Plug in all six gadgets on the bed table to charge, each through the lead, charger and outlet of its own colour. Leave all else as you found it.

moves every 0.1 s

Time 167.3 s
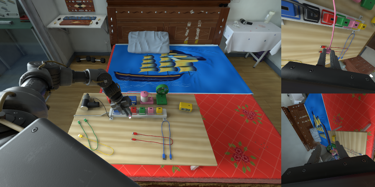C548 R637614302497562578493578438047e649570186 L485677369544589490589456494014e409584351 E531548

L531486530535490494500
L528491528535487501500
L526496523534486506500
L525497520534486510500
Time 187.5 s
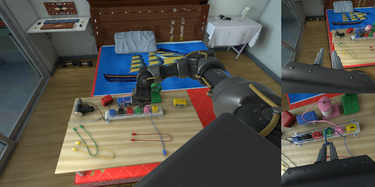C548 R496671381492594535599504512011e560581362 L357614296499562578597519486025e349550182 E465548

R461512552528499502500
R465518548526499501500
R473522540521499501500
R482524530515499501500
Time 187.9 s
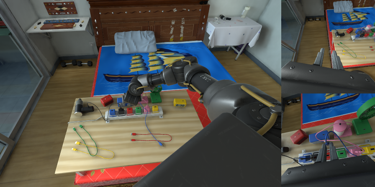C548 R485676397491580560599501513011e547587360 L357615296499562578597519486025e349550182 E465548

R490521519509499501500
R495517511
R499510504
hold
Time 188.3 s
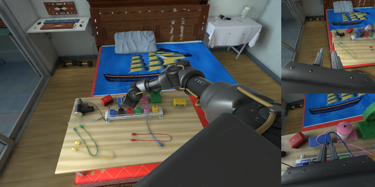C548 R482683403490575566599500514011e542591358 L357615296499562578597519486025e349550182 E465548

hold
hold
hold
R500500500
